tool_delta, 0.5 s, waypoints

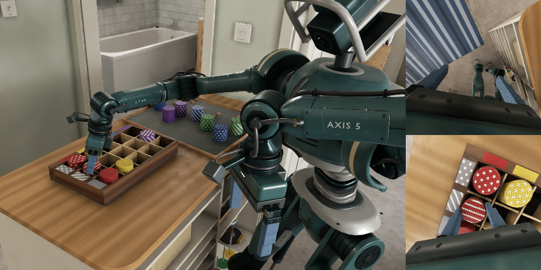R -309 589 893, -24 97 -2, -9 0 100, 54. L 104 407 455, 0 100 0, -31 0 95, 110. Base. Camera 659, 3 46 89, 100 -6 0

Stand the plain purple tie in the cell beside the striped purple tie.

R502500491500500500515 L500500500 B500500500
